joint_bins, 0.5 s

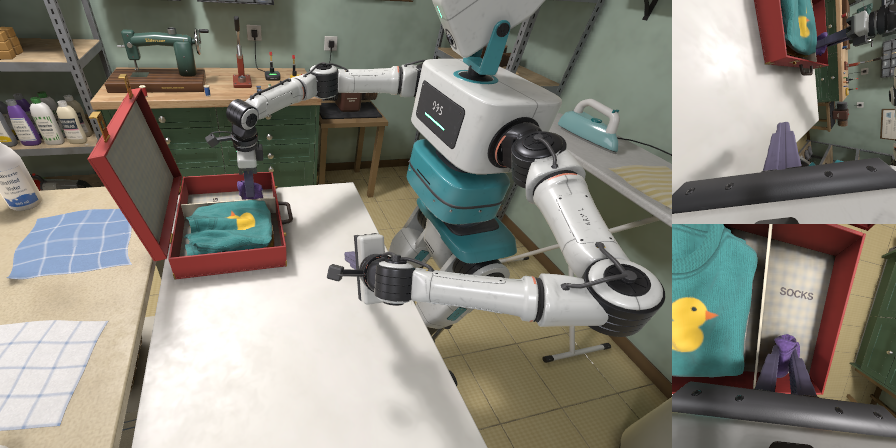R joints 86 18 -92 56 82 -91 40, 598 -195 66, 0 -16 -99, -3 -99 16, 17. L joints 64 75 -80 107 -45 57 8, 394 182 108, -2 -82 -58, -2 -58 82, 0. Torso joints 344. Base. Camera 618 729 681, -24 -74 -63, -96 26 7

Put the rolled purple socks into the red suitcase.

121 146 135 137 147 151 118 28 129 128 128 129 128 129 129 2 126 128 128 128
